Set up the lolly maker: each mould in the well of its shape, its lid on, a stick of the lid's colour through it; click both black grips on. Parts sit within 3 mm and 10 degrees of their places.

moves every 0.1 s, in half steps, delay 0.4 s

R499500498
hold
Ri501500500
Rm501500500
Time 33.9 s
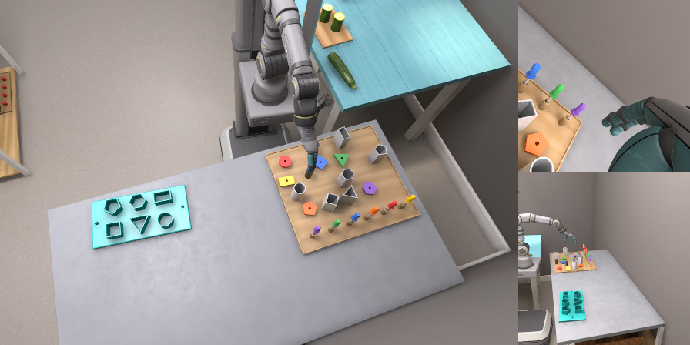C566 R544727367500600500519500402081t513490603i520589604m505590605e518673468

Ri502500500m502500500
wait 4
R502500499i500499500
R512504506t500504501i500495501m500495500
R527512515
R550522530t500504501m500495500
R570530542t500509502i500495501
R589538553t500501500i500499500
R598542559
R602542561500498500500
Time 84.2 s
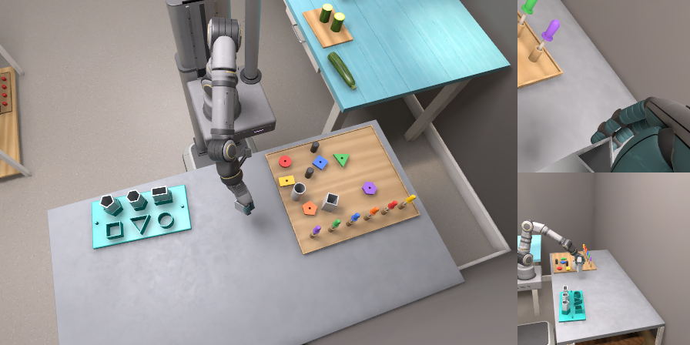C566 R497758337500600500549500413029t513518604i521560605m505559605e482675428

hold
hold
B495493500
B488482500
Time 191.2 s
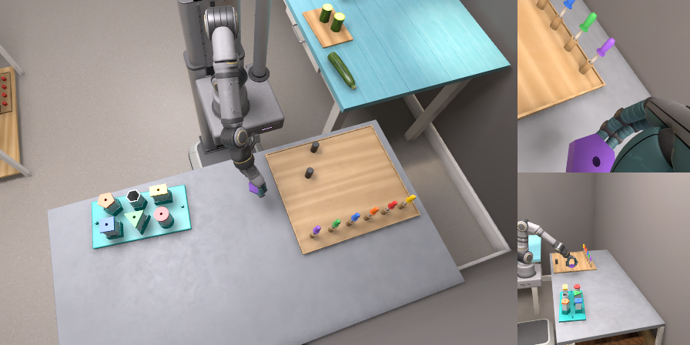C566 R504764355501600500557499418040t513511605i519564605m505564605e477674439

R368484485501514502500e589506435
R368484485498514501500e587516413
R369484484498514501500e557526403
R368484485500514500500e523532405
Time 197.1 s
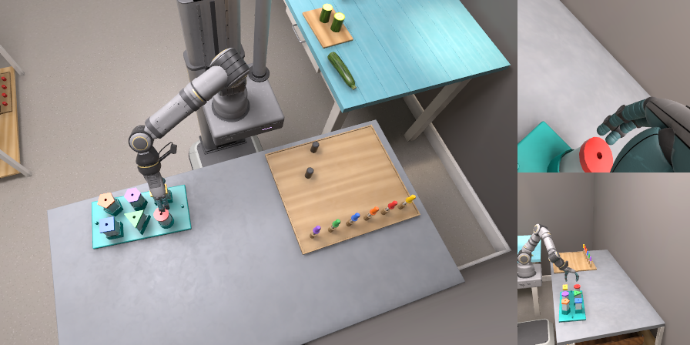C566 R437757340500600498522498402059t513503604i520575605m506575605e487683410

R636500477502504499500e548500534
R634500478502504499500e555508526
R634500478500504500500e563516523
R633500476500504500500e569524518
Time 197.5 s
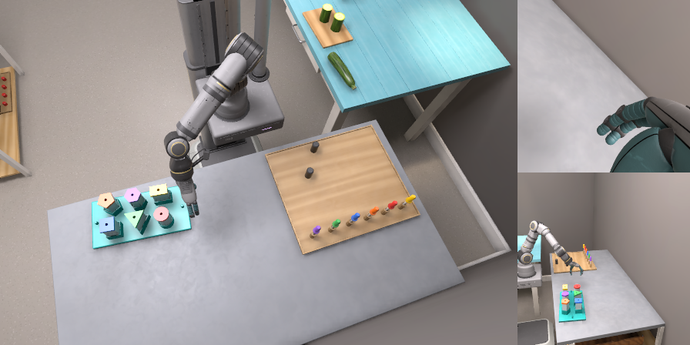C566 R464757336500600499518499402059t513503604i520575605m506575605e498679422

R636500477500504500500e572532515
R633500476500506500500e573538512
R633500476e571544511
R633500476500506497500e570550507
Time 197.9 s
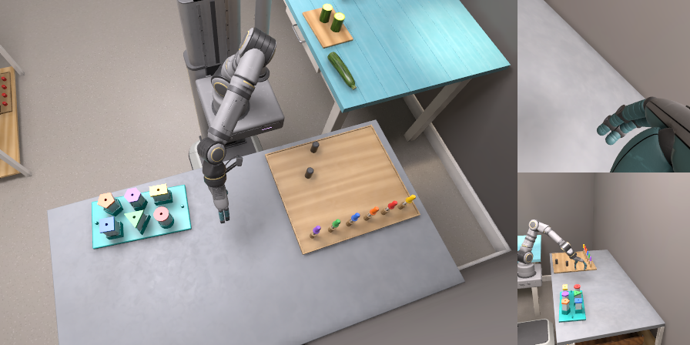C566 R484757332500600499515500401059t513503604i520575605m506575605e505681425

R634500478e566556505
R634500478502506499500e561560501
R634502478e555562496
R631500478500504500500e547562489
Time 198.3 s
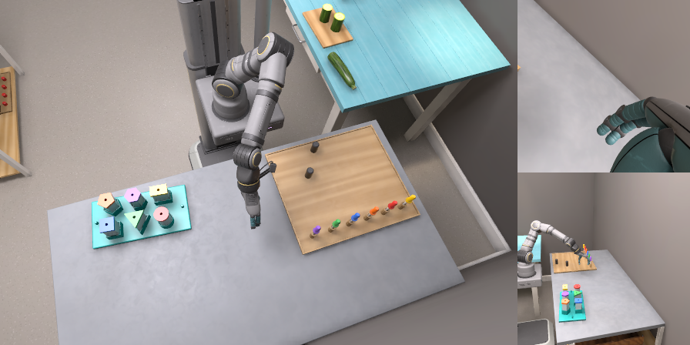C566 R508757329499600500513500401059t513503604i520575605m506575605e518687427

R626500477499504498500e541562484
R617500478
R595502483
R569502488
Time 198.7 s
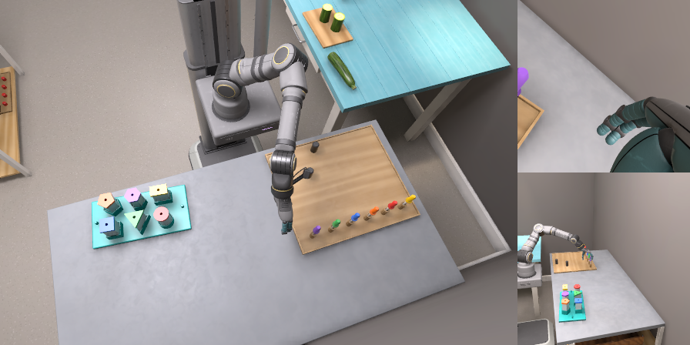C566 R532757325499600500509500400059t513503604i520575605m506575605e530698428

R535500493
hold
hold
hold
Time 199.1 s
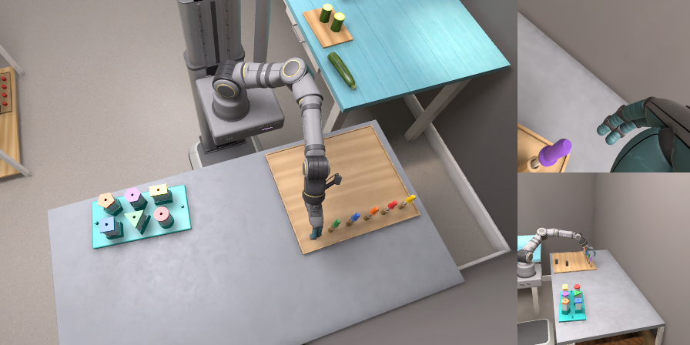C566 R553757321499600500508500400059t513503604i520575605m506575605e536708424

hold
hold
R497498500
R494498499
hold
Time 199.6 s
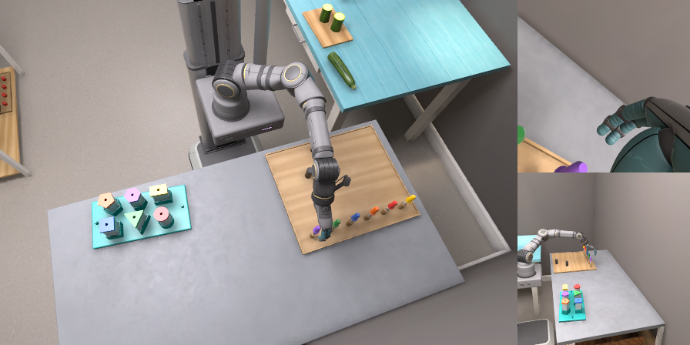C566 R558757321500600500508500400059t513503604i520575605m506575605e536710423

hold
R499498498
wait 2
R497514500t500506500i500495500m500494500
R498530501t500511500i500489500m500489500
R498542501t500512500i500488500m500488500
R500544500t500511500i500488500m500488500
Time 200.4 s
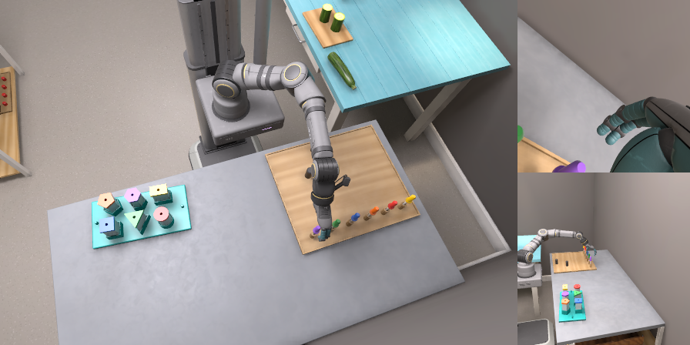C566 R558757320500600500508500400059t513503604i520575605m506575605e536710423

R499536498t500510500i500488500m500488500
R497526500t500510500i500488500m500487500
R497514500500502500500t500510500m500494500
Rt500509500i500494500m500494500
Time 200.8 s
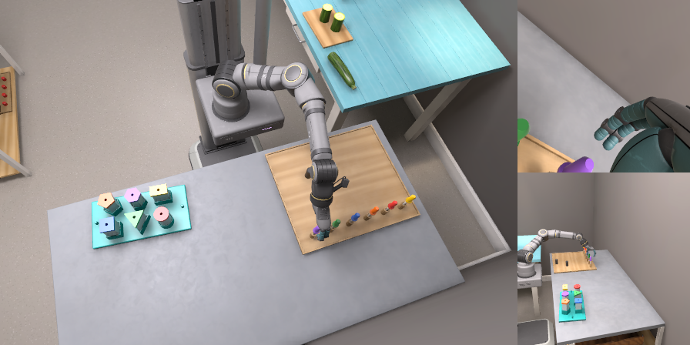C566 R558761321500600500508500400041t513512605i520566605m506565605e537711423

Rt500502499i500497499m500497499
Rt501506498i499494499m499494498
Rt501512495i499493497m499492496
Rt501515495i499493498
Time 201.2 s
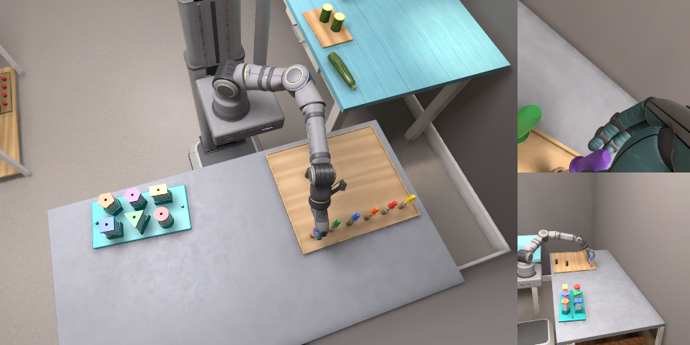C566 R558767321500600500507500400013t513526605i520551606m506552606e537712423

Ri499493497m500492497
hold
Rm500493497
Rt501514495
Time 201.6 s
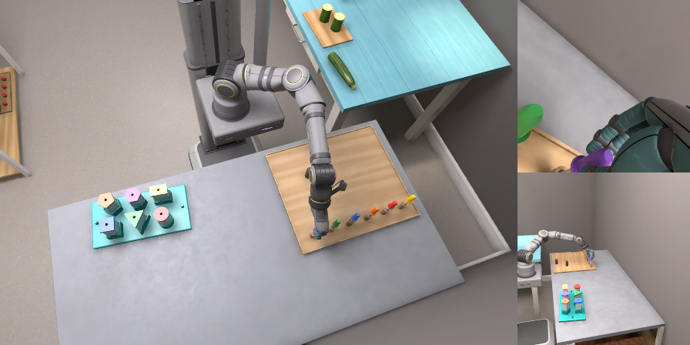C566 R558767321500600500507500400008t513527604i520548605m505548605e538713423

hold
R499496498
R499482498
R497464500
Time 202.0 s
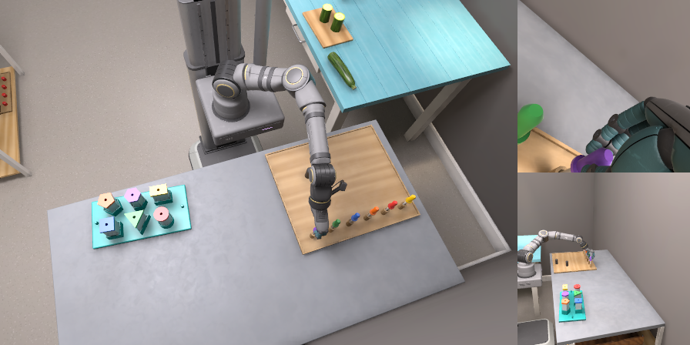C566 R558767321500600500507500400008t513528604i521548605m505548605e538713423

R496438501e493484500
R487422503e490476503
R458422507e484464509
R424434513e477450520
R392452517e472442526
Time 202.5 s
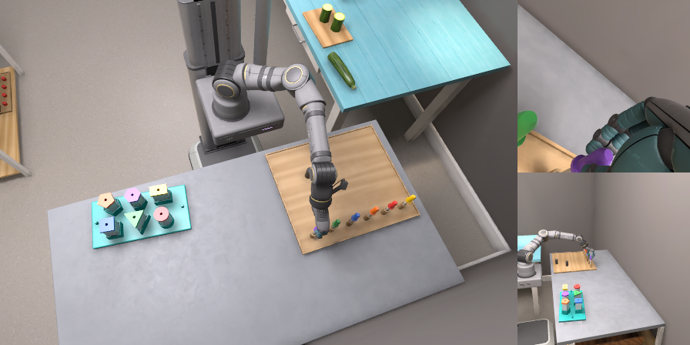C566 R558763321500600500507500400008t513528604i521548605m505548605e537712423

R376466519e468440527
R369478522500502500500e464442525
R366482522e459444522
R366486522500502500500e454448515
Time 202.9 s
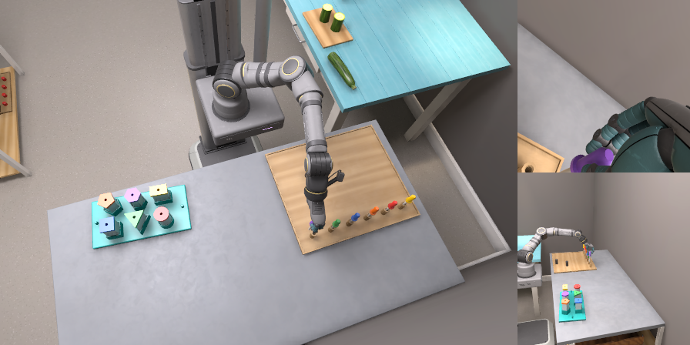C566 R550750322500600500507500400008t513528604i521548605m505548605e535706425

R366486522500502500500e450450510
R366488522e448454507
R366488522500502500500
R366488522500502500500
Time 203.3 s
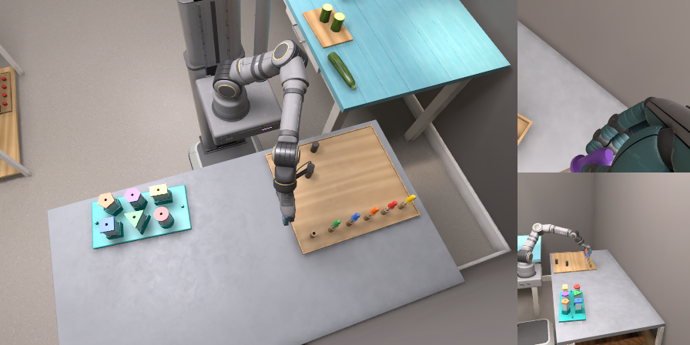C566 R527746326501600499506499400008t513528604i521548605m505548605e528695430

R366486522
R364486523498504501500
R366486522e441474495
R366488522e440478491
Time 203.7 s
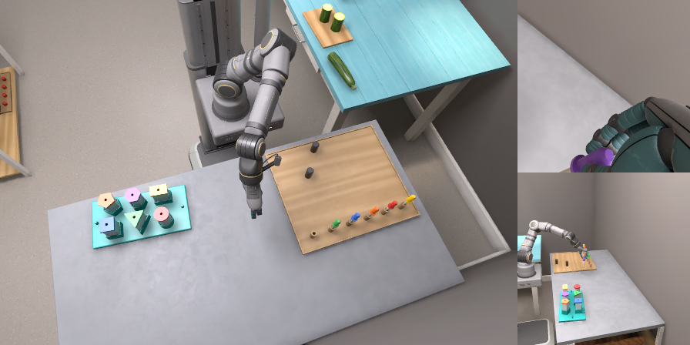C566 R500744330501600499505499400008t513528604i521548605m505548605e516685431

R366486522500502500500e437480487
R366486522e433482488
R366486522500502500500e433486485
R369486522e437492480
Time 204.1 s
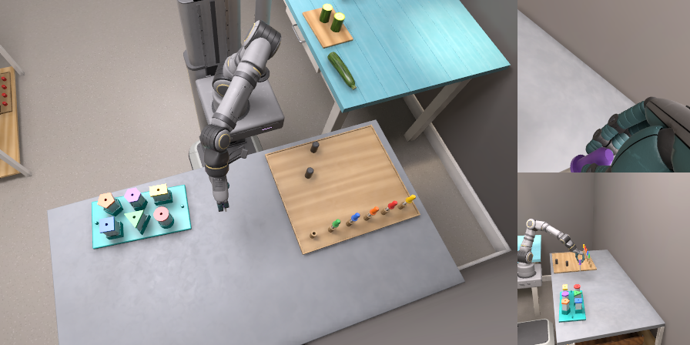C566 R480742334501600498504498400008t513528604i521548605m505548605e507680431

R367486524500502500500e447498470
R366486522498502501500e456508458
R366486522498504501500e459516443
R366488522e456524436
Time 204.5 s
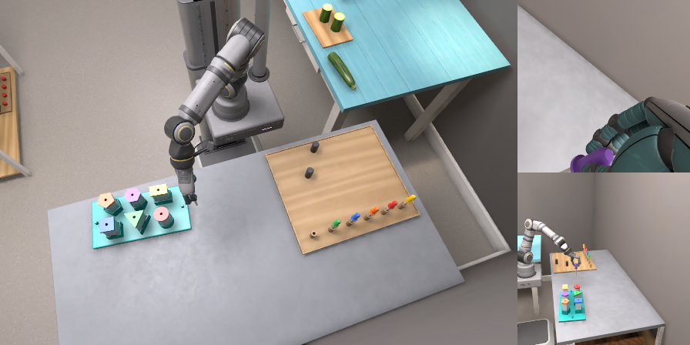C566 R456739338501600498503498400008t513528604i521548605m505548605e495677429

R366492522e448530432
R369500522e436534433
R377510521499502498500e432538441
R409522516
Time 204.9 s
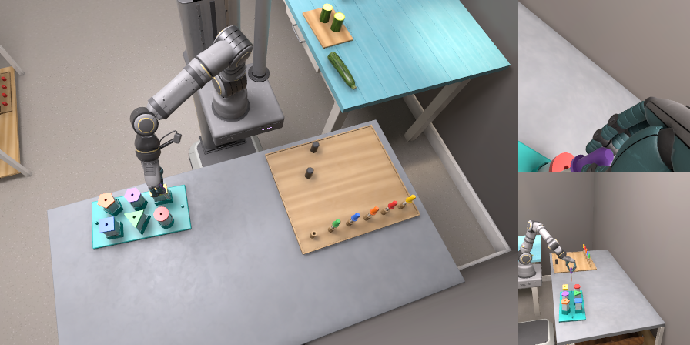C566 R430737342501600497501497400008t513528604i521548605m505548605e485679419

R443528511
R474522505
hold
hold
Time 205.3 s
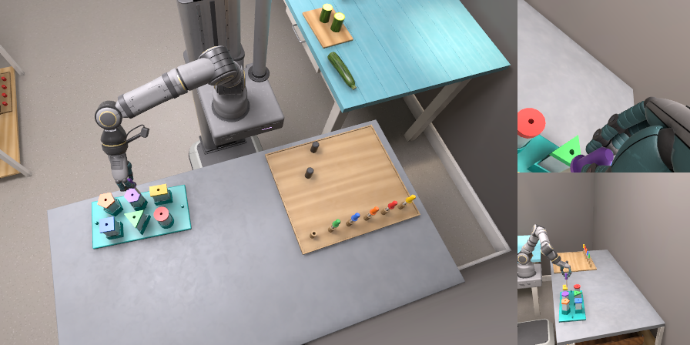C566 R410737345501600497501497400008t513528604i521548605m505548605e477683410

hold
hold
hold
hold
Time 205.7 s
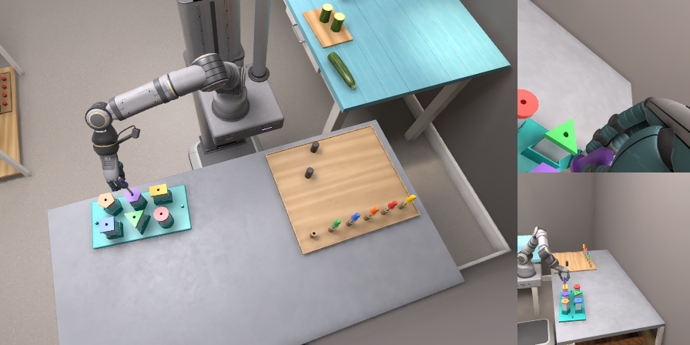C566 R405741346502600497501497400008t513528604i521548605m505548605e472686406

R503500500
hold
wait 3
R499504498
R496508498
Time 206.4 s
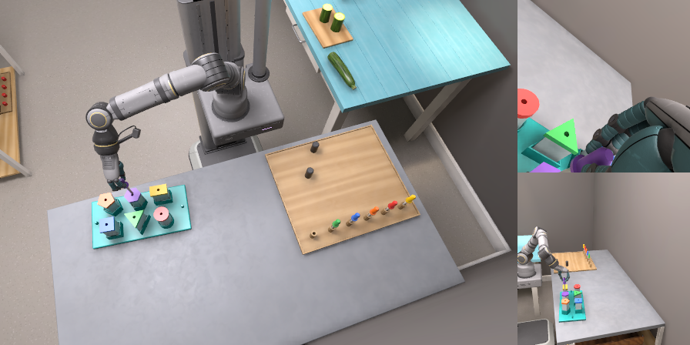C566 R405741346501600497500497400008t513528604i521548605m505548605e472686407

R496510498
R497508500
R500506500
R500506500
R500508500
R500510500
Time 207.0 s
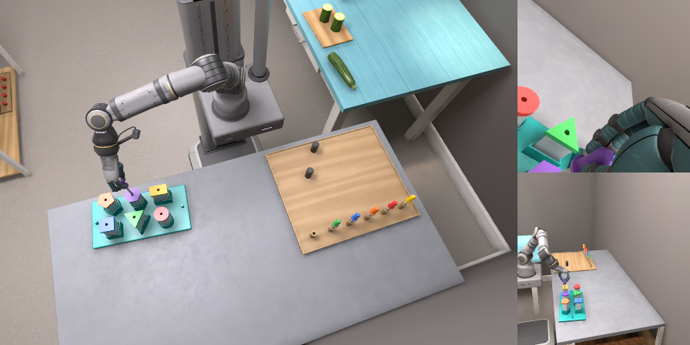C566 R405742346501600497500497400008t513528604i521548605m505548605e472687406

R502508499
hold
R502502499
hold
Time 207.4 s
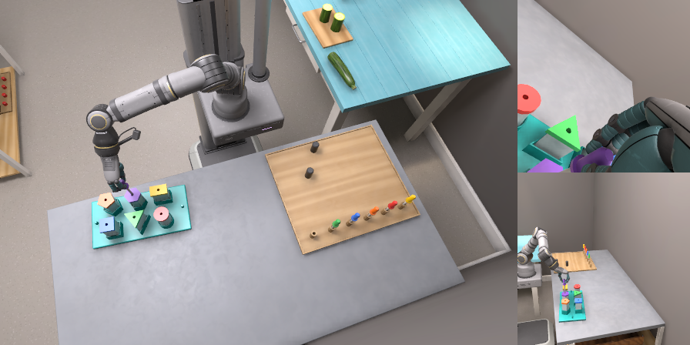C566 R405743346501600497500497400008t513528604i521548605m505548605e472687406

hold
R502512499501500504500
R506526498502500506500
R506544498
R503554498
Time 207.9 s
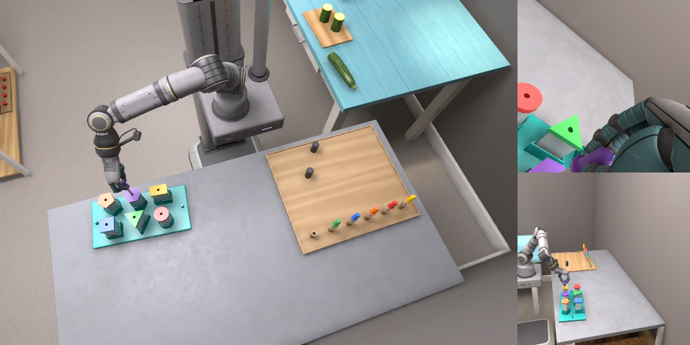C566 R405744346501600497500497400008t513528604i521548605m505548605e472687406

R500558500
R500554500
R500544500e499512486
R502532499
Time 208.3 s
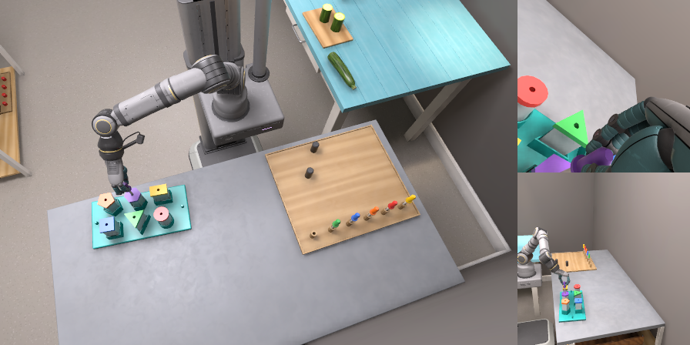C566 R406750346499600497500497400008t513528604i521548605m505548605e472687405

R502520499
R502512499
hold
hold
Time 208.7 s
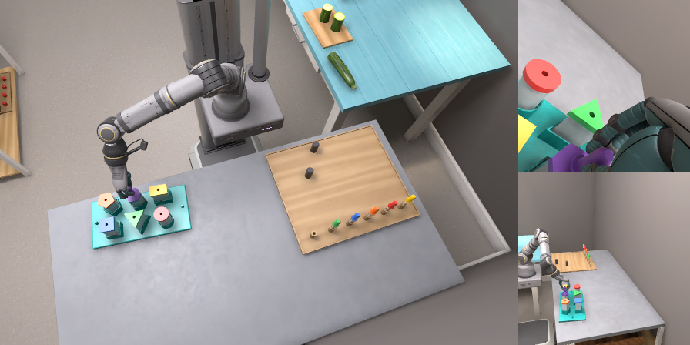C566 R405759346499600498500498400008t513528604i521548605m505548605e471689403

R500498500t500510497i498494498m500494497
Rt500503499i499498499m500498499
Rt500499500i500501500m500501500
Rt500499500m500501500
Rt500499500i500502500m500502500
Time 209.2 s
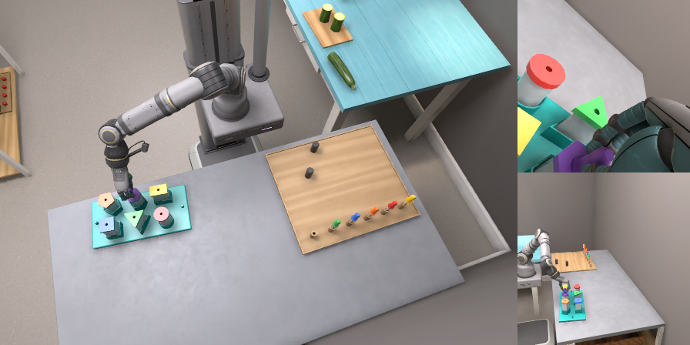C566 R406761346499600497500498400008t513528604i521548605m506548605e471690402

R502496499t500498500i500502500m500502500
R502482499t500495500i500507500m500508500
R502464499t500489500i500513500m500513500
R509446498t500487500i500515500m500515500
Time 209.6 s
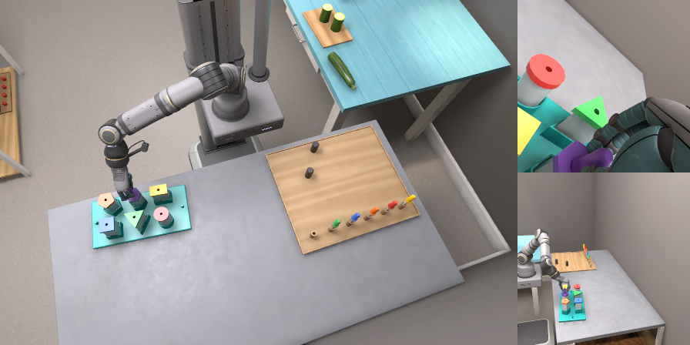C566 R405760346499600498500498400011t513526604i520549605m506550605e471690402

R522436496t500491500
R555442493
R590458489e559462548
R617478486e566460560
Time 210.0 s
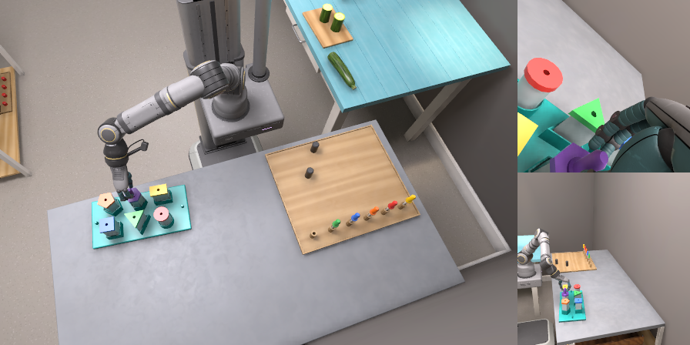C566 R406758346499600498500498400024t513520604i521556605m506557605e472689403

R629494484500498500500e561464567
R632504482
R632508482
R635510482502498499500
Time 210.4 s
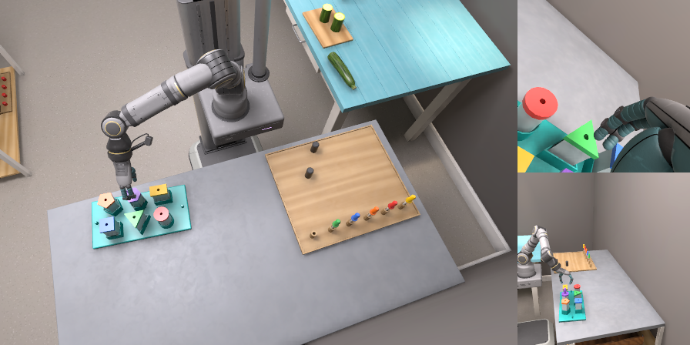C566 R414748345499600497500497400043t513512604i521567605m506567605e478684409

R635510482e527484558
R635510482502496499500e536492543
R635510482e550502530
R635510482
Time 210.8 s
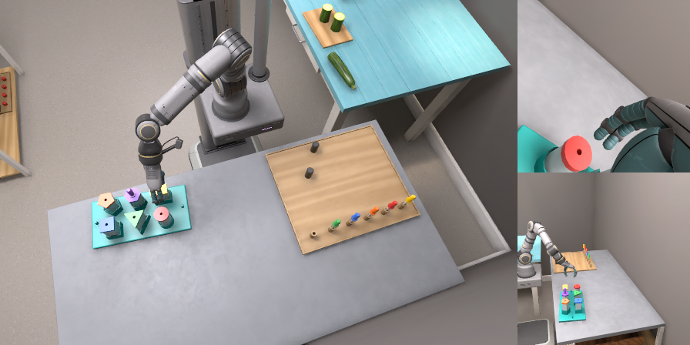C566 R436748342498600497501497400043t513511604i521567605m506568605e487678422

R636508484
R635508482502498499500
R635508482502496499500
R633510483
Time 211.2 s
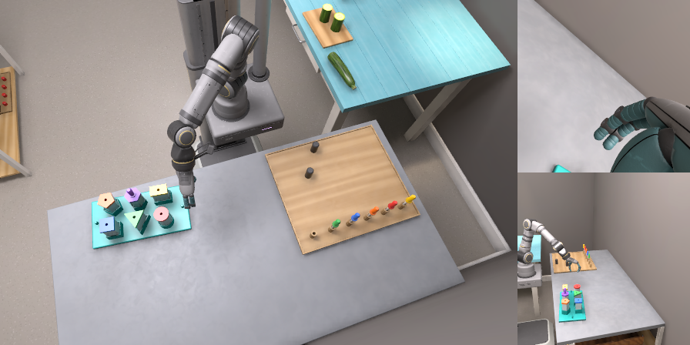C566 R460750339499600498502498400043t513511604i521567605m506568605e493676430

R633510483
R632510482
R632510482502498499500e572544505
R632510482e569548505
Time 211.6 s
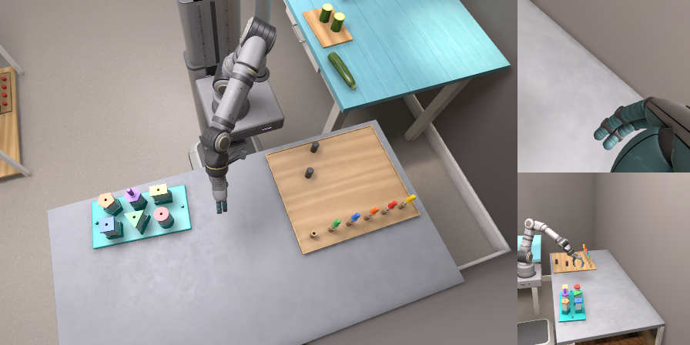C566 R484751337499600499503499400043t513511604i521567605m506568605e506679433

R633510483e565550503
R633510483499498498500e558552501
R633510483499496498500e553554497
R631510483
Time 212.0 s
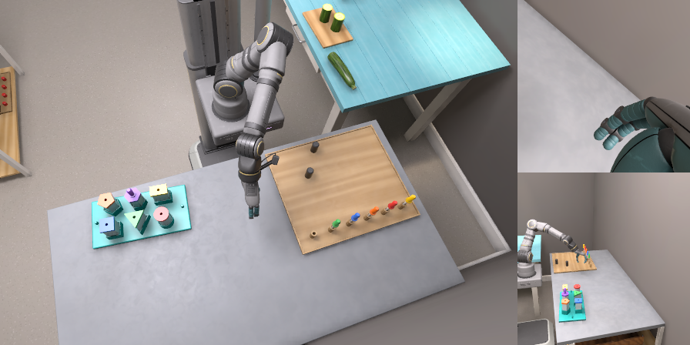C566 R507753334499600499504499400043t513511604i521567605m506568605e518685435

R631510483502498499500
R631510483
R631510483
R626508484499498498500
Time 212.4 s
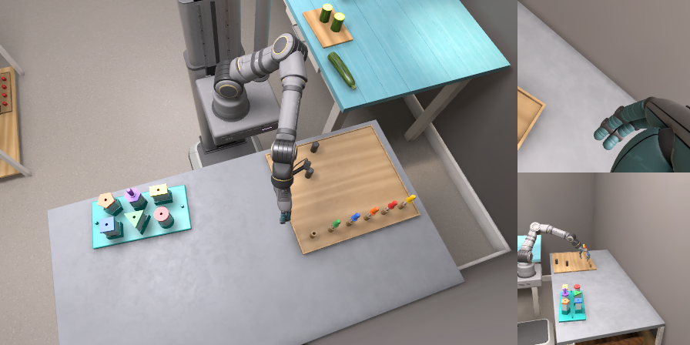C566 R534755331499600499506499400043t513511604i521567605m506568605e531697434

R616508484
R593506487e513550465
R567504492
R536502495
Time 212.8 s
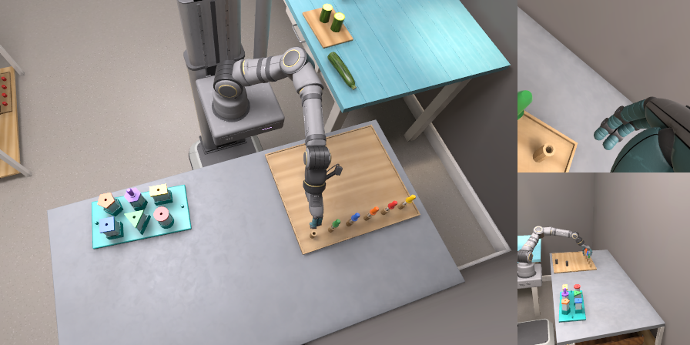C566 R555756328499600500506500400043t513511604i521567605m506568605e536705431

hold
hold
hold
hold
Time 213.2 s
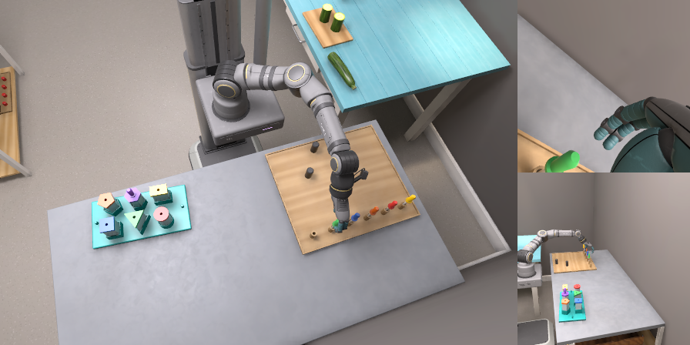C566 R573758326499600500507500400043t513511604i521567605m506568605e539714425

hold
hold
R494498499
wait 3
R497514500502500499500t500503500i499497500m500497500
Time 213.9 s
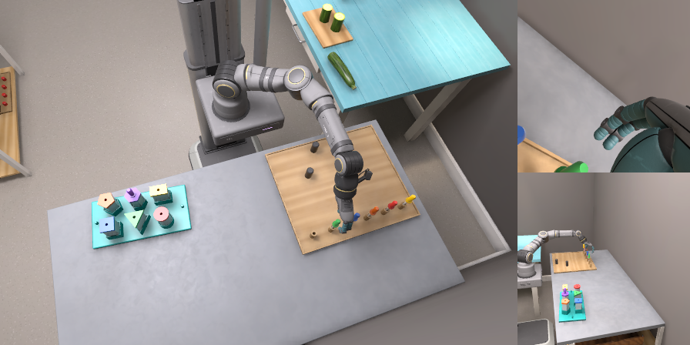C566 R575758326500600499507499400043t513511604i521567605m506568605e539715424

R498528501t500509500i499492500m500491500
R498540501t500512500i500488500m500488500
R498540501t500511500i500489500m500488500
R497534500t500510500i500489500m500488500
